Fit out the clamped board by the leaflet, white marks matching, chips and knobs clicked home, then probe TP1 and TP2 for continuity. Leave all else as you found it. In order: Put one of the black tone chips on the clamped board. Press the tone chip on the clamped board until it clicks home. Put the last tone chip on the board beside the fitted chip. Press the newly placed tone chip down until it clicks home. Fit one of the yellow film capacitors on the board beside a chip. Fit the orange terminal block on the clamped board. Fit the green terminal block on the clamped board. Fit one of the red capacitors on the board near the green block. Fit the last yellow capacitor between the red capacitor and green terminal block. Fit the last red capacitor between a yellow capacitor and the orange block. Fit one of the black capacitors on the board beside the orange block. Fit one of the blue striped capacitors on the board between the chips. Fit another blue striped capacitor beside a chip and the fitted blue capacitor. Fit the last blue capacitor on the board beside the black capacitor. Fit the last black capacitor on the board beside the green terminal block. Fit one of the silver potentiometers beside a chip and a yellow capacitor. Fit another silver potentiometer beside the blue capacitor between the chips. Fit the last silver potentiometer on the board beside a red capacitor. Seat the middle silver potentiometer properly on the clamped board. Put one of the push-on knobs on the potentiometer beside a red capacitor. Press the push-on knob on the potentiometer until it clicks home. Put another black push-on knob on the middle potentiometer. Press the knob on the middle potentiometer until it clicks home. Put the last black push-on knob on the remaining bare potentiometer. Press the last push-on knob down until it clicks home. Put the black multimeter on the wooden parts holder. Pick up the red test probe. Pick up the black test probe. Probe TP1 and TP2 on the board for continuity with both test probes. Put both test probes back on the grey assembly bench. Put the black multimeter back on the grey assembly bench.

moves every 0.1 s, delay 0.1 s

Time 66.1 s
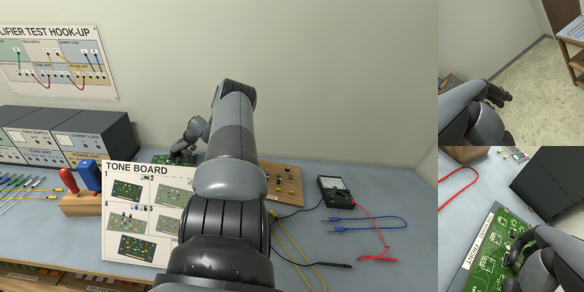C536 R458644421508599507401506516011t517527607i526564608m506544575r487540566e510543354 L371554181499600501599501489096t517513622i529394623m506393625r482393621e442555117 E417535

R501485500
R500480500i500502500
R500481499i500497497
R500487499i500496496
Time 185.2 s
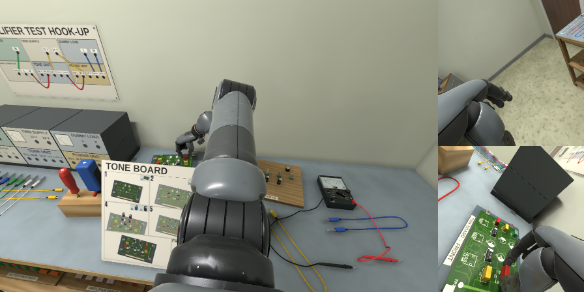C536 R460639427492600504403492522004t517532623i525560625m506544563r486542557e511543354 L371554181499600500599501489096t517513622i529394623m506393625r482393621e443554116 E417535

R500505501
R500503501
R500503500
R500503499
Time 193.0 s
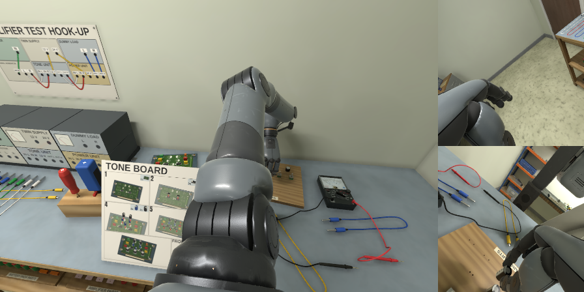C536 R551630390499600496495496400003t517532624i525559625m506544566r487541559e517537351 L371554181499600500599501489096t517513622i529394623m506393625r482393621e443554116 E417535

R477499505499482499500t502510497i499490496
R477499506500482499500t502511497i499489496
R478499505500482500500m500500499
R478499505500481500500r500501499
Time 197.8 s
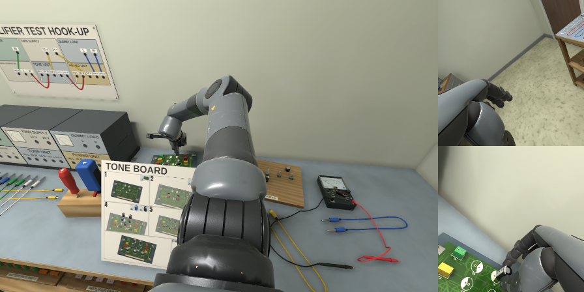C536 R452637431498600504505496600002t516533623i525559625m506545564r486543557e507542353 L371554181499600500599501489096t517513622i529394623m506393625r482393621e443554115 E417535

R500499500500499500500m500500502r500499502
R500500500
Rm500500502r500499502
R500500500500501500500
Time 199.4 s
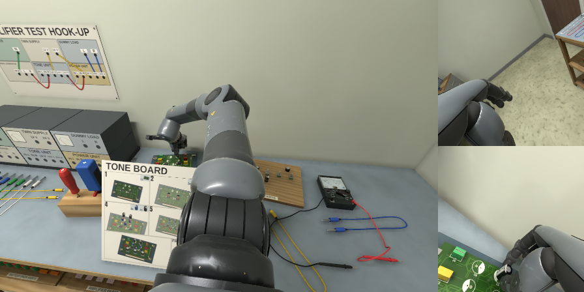C536 R452640433499600503512497599002t517533623i525559625m506545567r487542559e506548355 L371554181499600500599501489096t517513622i529394623m506393625r482393621e443554116 E417535

R500502500t502510497i499489496
R500500500m500500498
R500496500r500500499
R500494500t502509497i499492497
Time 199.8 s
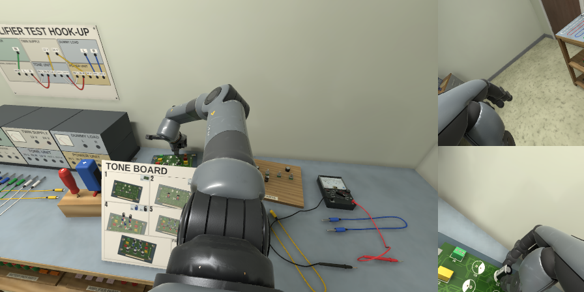C536 R452640432499600503512497599002t516533623i525559625m506545564r486542557e506547354 L371554181499600500599501489096t517513622i529394623m506393625r482393621e443554116 E417535

R500494500t502506499i499495499
R501496499t502505499i499496499m500500501r500500501
Rm500500502r500499502
R500500500m500500503
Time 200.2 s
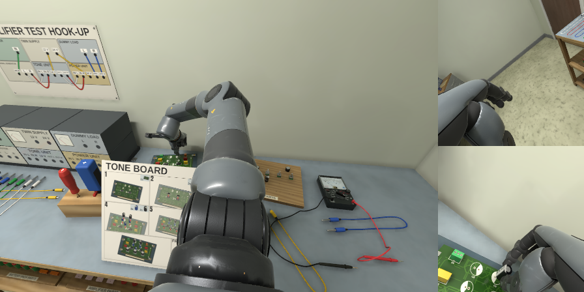C536 R452638432499600503512497599003t516533623i525559625m506545564r486542557e506546354 L371554181499600500599501489096t517513622i529394623m506393625r482393621e443554116 E417535

Rr500499502
hold
R500501499502502500500
R501503498504504500500
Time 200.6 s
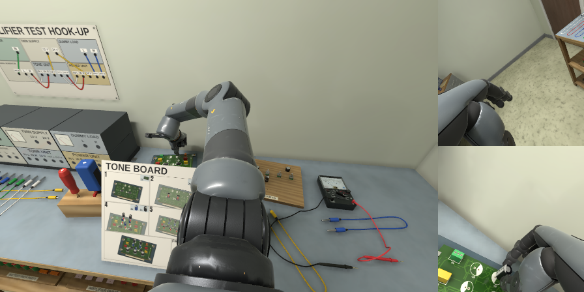C536 R452638432499600503512497599003t517533623i525559625m506545567r487541559e506546354 L371554181499600500599501489096t517513622i529394623m506393625r482393621e443554116 E417535

R500503498504503500500
R500503500
R500503500501501500500
R500503500
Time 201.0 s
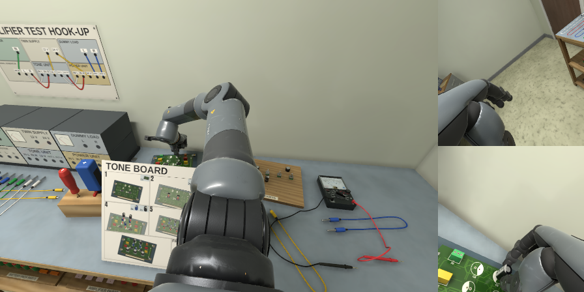C536 R452639432499600508516492598003t517533623i525559625m506545567r487541560e506546354 L371554181499600500599501489096t517513622i529394623m506393625r482393621e443554116 E417535

R500504499
R500505500
hold
R500501500
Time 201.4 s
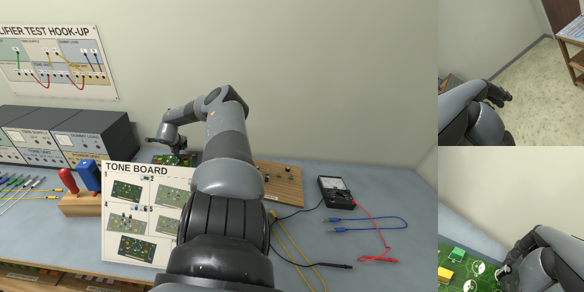C536 R452641432499600508517492598003t517533623i525559625m506545567r487541560e506548355 L371554181499600500599501489096t517513622i529394623m506393625r482393621e443554116 E417535

Ri500493498
Rt502504499i500494498
Rt501503499i499496498
Rt501501500i500499500
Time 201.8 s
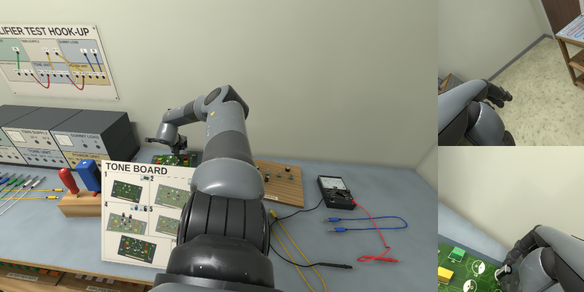C536 R452641432499600508517492598003t517533623i525559625m506545567r487541560e506548355 L371554181499600500599501489096t517513622i529394623m506393625r482393621e443554116 E417535

Rt500499500i500501500
Ri500502500
Rt500498500i500502500
Rt500498500i500503500
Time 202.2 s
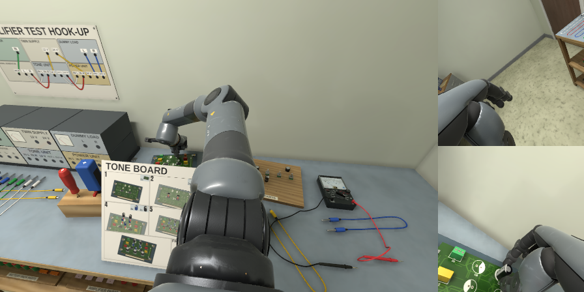C536 R452641432499600508517492598005t516531624i525561625m506545567r487541560e506548355 L371554181499600500599501489096t517513622i529394623m506393625r482393621e443554116 E417535

Rt500496500i500504500
Rt500498500m500499503r500499503
Rm500499505r500499505
Rm500500506r500499505
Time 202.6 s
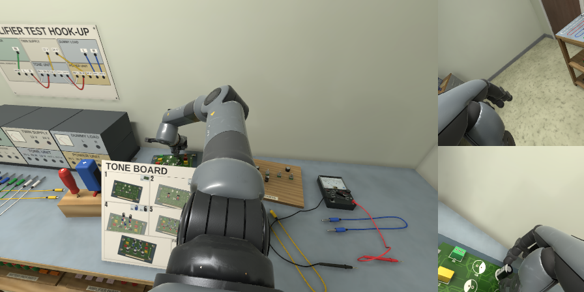C536 R452641432499600508517492598010t516528624i525565625m506544568r487541561e506548355 L371554181499600500599501489096t517513622i529394623m506393625r482393621e443554116 E417535

Rm500500505r500500504
Ri500499500
R500499500
R500494500r500500501
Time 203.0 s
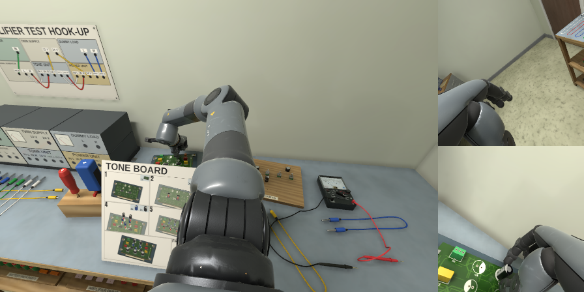C536 R452641432499600508517492598009t516528624i525565625m506544574r487540566e506548355 L371554181499600500599501489096t517513622i529394623m506393625r482393621e443554116 E417535

R501488499
R507483497500502500500
R514480493499506500500
R528484487499511500500
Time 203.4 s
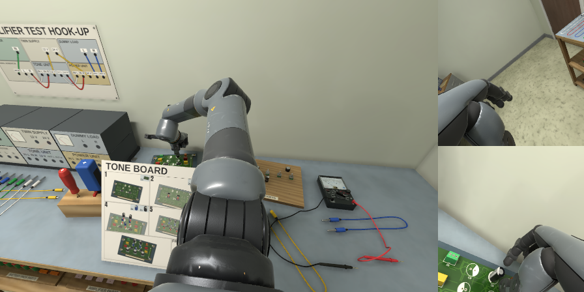C536 R454636431499600508519492598009t516528624i525564625m506544574r487540567e507544354 L371554181499600500599501489096t517513622i529394623m506393625r482393621e443554116 E417535

R540490482499516501500
R546494479499518501500
R548496478499519500500
R548497478499520500500
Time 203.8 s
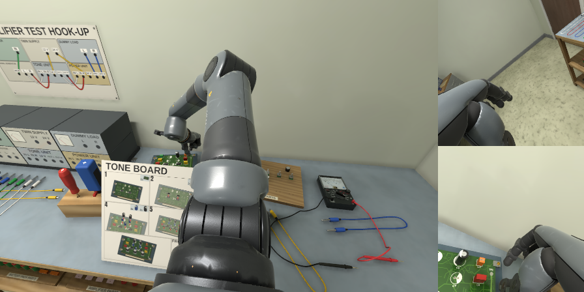C536 R471632423500600508541493591009t516528624i525564625m506544574r487540567e507529350 L371554181499600500599501489096t517513622i529394623m506393625r482393621e443554116 E417535

R548498478498520500500
R548499478498519500500
R548500477499519500500
R549501477499520500500
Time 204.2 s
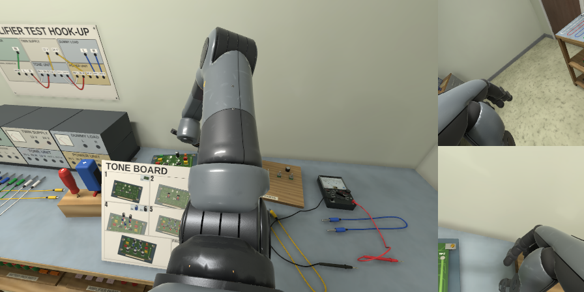C536 R491631414502600506565494576009t516528624i525564625m506544574r487540567e506519344 L371554181499600500599501489096t517513622i529394623m506393625r482393621e443554116 E417535

R549502478499520500500
R548504478499519500500
R547505478499519500500
R546505479499519501500
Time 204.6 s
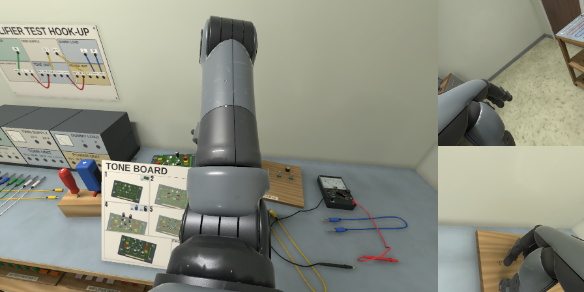C536 R512632404503600505584495554009t516528624i525564625m506544574r487540567e506514341 L371554181499600500599501489096t517513622i529394623m506393625r482393621e443554116 E417535

R541506481499517501500
R529510487499511500500
R516512493500506500500
R507508497
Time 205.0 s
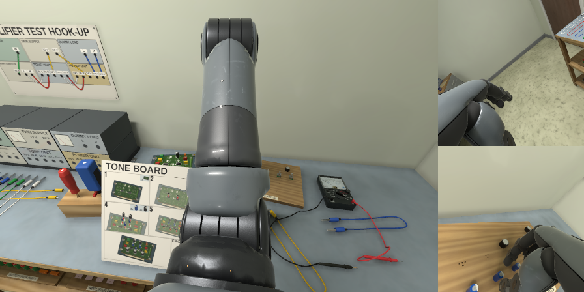C536 R527636398502600503594496535009t516528624i525564625m506544574r487540567e507513341 L371554181499600500599501489096t517513622i529394623m506393625r482393621e443554116 E417535

hold
hold
hold
hold
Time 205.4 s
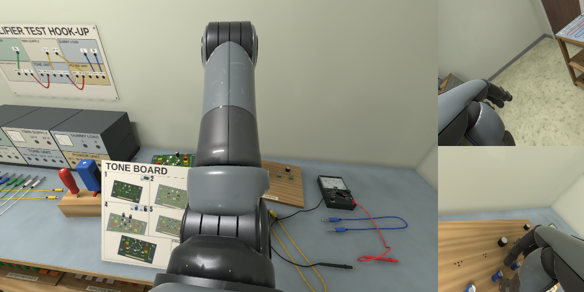C536 R528637397503600504594496534009t516528624i525564625m506544574r487540567e507515342 L371554181499600500599501489096t517513622i529394623m506393625r482393621e443554116 E417535

R499507501499500500500
R499514502
R499514502
R500509501
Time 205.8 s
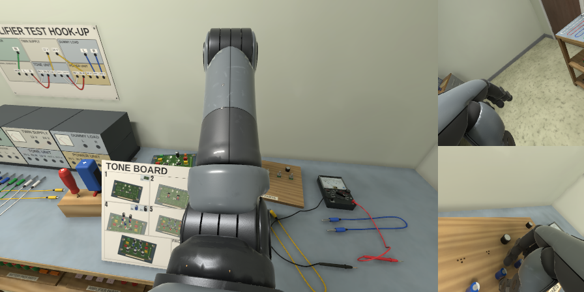C536 R528641398503600503594497534009t516528624i525564625m506544574r487540567e507517343 L371554181499600500599501489096t517513622i529394623m506393625r482393621e443554116 E417535

R500504500
hold
hold
hold
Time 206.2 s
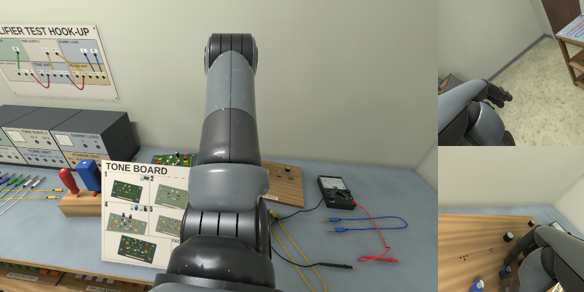C536 R528643398503600503594497534009t516528624i525564625m506544574r487540567e508519345 L371554181499600500599501489096t517513622i529394623m506393625r482393621e443554116 E417535

R501500500t501503500i500496500
Rt500505500i499494500
R501499500
Rt500504500i499494500
Rt500504500i499494500
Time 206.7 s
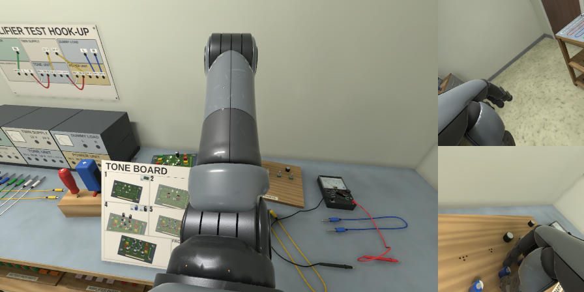C536 R528642398503600503594497534003t517532624i525559625m506544574r487540567e508519344 L371554181499600500599501489096t517513622i529394623m506393625r482393621e443554116 E417535

Rt501500500i500498499
Rt501504499i500495498r500500499
R500497500t501509497i499492496m500500497r500500497
R500492500t501512496i499490496
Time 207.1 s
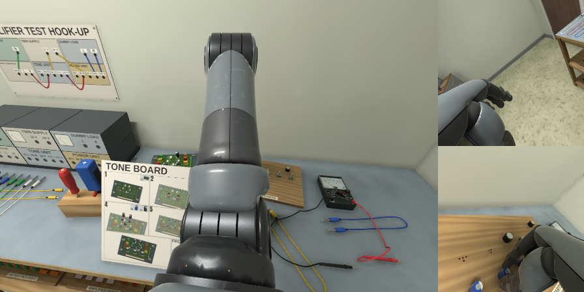C536 R528642398503600503594496534001t517533624i524557625m506544574r487540566e508519344 L371554181499600500599501489096t517513622i529394623m506393625r482393621e443554116 E417535

R500484500m500500497r500500497
R498479500i499490496m500500497r500500497
R485479503t503510497m500500497r500500497
R471484507m500500497r500500497
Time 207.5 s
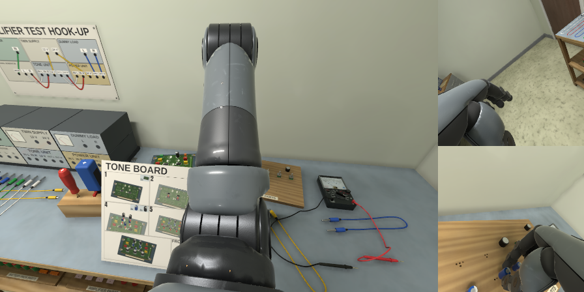C536 R528636398503600503594496534000t515535623i524556625m506544571r487540563e507514342 L371554181499600500599501489096t517513622i529394623m506393625r482393621e443554116 E417535

R460491511m500500497r500500497
R454497512
R451500512m500500497r500501498
R450500512
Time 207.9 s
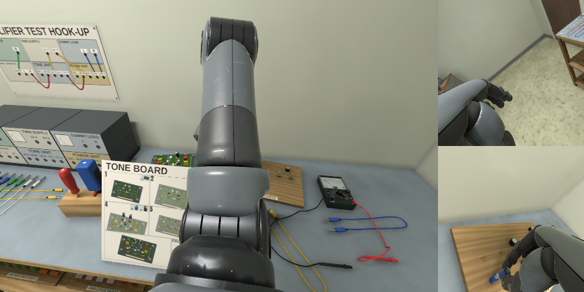C536 R512631402503600503594497534000t515535623i524556625m506544567r487540559e506514342 L371554181499600500599501489096t517513622i529394623m506393625r482393621e443554116 E417535

R450500512
R450500512t504510497m500501498r500501499
R450500512501498500500
R450500512501496500500
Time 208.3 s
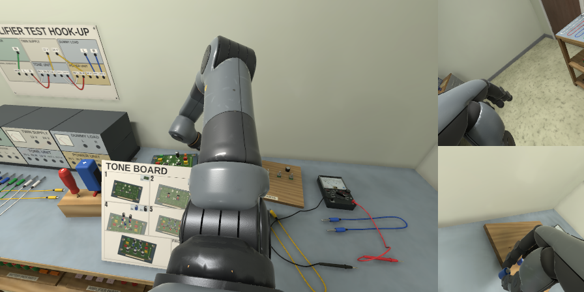C536 R490631407503600502594497534000t515535623i524556625m506544565r487541558e507524347 L371554181499600500599501489096t517513622i529394623m506393625r482393621e443554116 E417535

R451501512500492500500
R451501512500488501500
R450500512501486501500
R450500511501486500500
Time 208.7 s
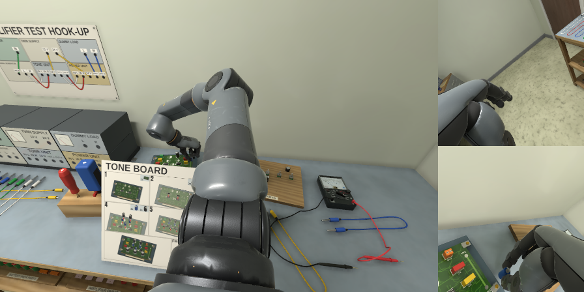C536 R469631412502600502590497544000t516535623i524556625m506545564r487542557e507540353 L371554181499600500599501489096t517513622i529394623m506393625r482393621e443554116 E417535

R454504510501487500500
R461509509501488500500
R477515505
R492518501501497501500
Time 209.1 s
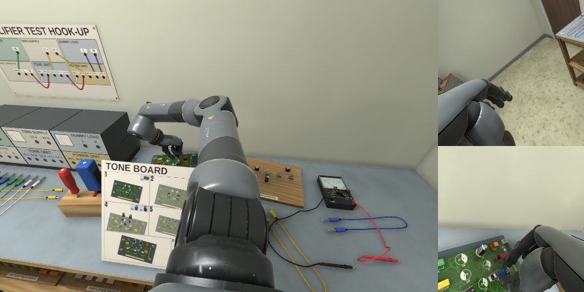C536 R450633416502600503580497560000t516535623i524556625m506545564r487542557e500555355 L371554181499600500599501489096t517513622i529394623m506393625r482393621e443554116 E417535

R500513500
hold
hold
hold
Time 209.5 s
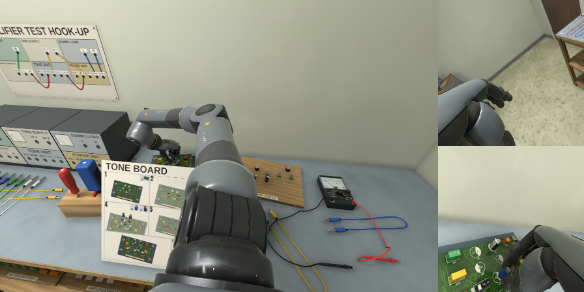C536 R448638416501600503579497562000t516535623i524556625m506545564r487542557e498559355 L371554181499600500599501489096t517513622i529394623m506393625r482393621e443554116 E417535

R500500500500503500500
R500501500500506500500
R500502500500509500500
R500502500501511500500
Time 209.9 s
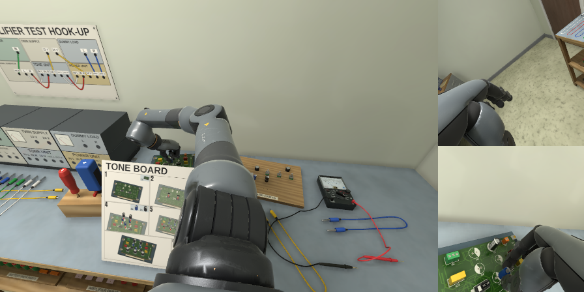C536 R448638416501600503581497558000t516535623i524556625m506545564r487542557e497560355 L371554181499600500599501489096t517513622i529394623m506393625r482393621e443554116 E417535

R500502501501510501500
R500503500500507500500
R500503500
R500504500500501500500
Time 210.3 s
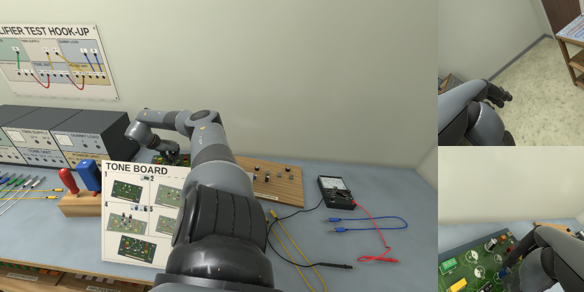C536 R448639417501600504589497546000t516535623i524556625m506545564r487542557e493563354 L371554181499600500599501489096t517513622i529394623m506393625r482393621e443554116 E417535

R500503500
R500503500
R500504500
R500504500
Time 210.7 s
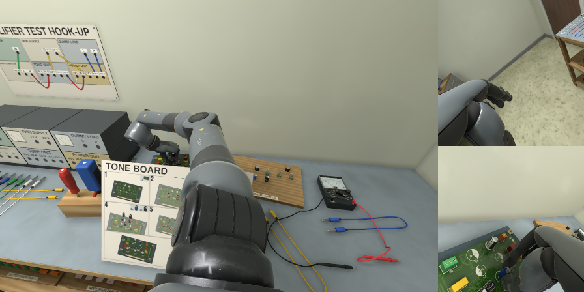C536 R448641417501600503589497545000t516535623i524556625m506545564r487542557e492564354 L371554181499600500599501489096t517513622i529394623m506393625r482393621e443554116 E417535

Rt505510497i499489496r500501499
hold
hold
Rt502505499i500494498
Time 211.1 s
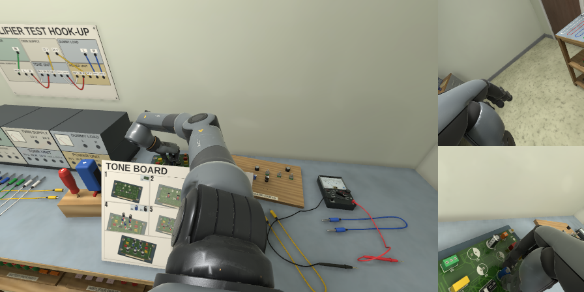C536 R448642417501600504589497545000t516535623i524557625m506545564r486543557e492565354 L371554181499600500599501489096t517513622i529394623m506393625r482393621e443554116 E417535

Rt499500500i500499500r500499501
Rt499499500i500501500
R500501500t499499500i500502500
Rt500498500i500502500
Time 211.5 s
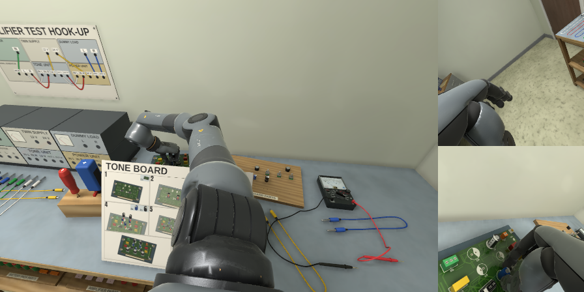C536 R448641417501600504589497545001t516533623i524558625m506545564r487542557e492565354 L371554181499600500599501489096t517513622i529394623m506393625r482393621e443554116 E417535

Rt500497500i500503500
hold
Ri500503500m500499504r500499503
Rt501500500m500499507r500499505
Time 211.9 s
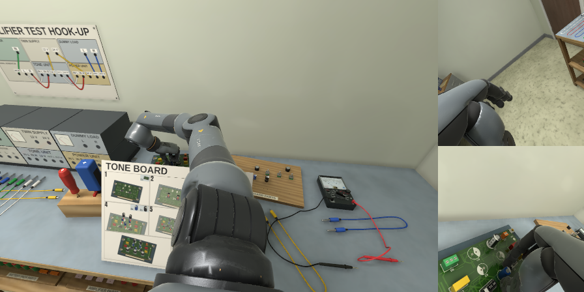C536 R448642417501600504589497545006t516531623i525560625m506545564r487542557e492565354 L371554181499600500599501489096t517513622i529394623m506393625r482393621e443554116 E417535

Rt501500500m500498508r500498506
Ri500501500m500500506r500499506
Rm500500504
R500497500m500501503r500500503
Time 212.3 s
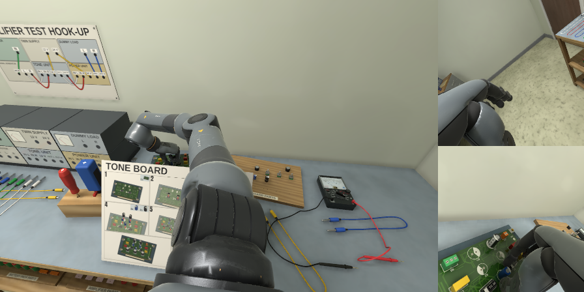C536 R448642417501600504589497545006t516530623i525562625m506543572r487540564e492565354 L371554181499600500599501489096t517513622i529394623m506393625r482393621e443554116 E417535

R500491500
R503485499500501500500
R509480498500503500500
R520481495500507500500
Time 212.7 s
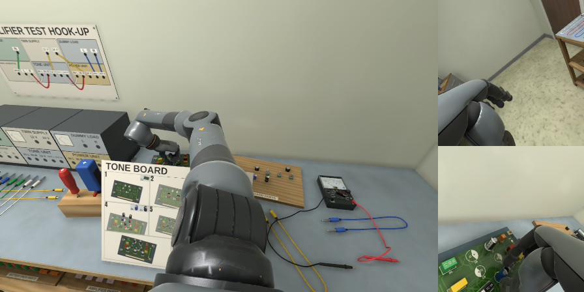C536 R448638416501600504589497545007t516530623i525563625m506544575r487540566e493563354 L371554181499600500599501489096t517513622i529394623m506393625r482393621e443554116 E417535

R536487492500513500500
R546493489499518500500
R549495488499519500500
R550495488499519500500
